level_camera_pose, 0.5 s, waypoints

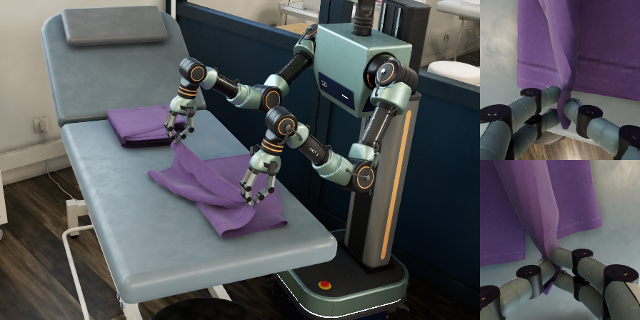R -172 795 1804, -22 97 -10, -88 -24 -40, 0, tips 0 -12 145, 12 0 145, -12 1 145. L 75 814 1452, -28 95 -13, 86 31 40, 1, tips 0 12 145, 12 -7 148, -12 -6 147. Base. Camera 913, 2 43 90, 100 -5 0
R457699701478597490412476460000t500500500i500500500m500500500 L519703613472595487586531540001t500500500i500500500m500500500 B500500500

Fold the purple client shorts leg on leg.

R457699701479597490412477459000t500530482i500479488m500479488 L519703613472595487586531540000t500469481i500527484m500526485
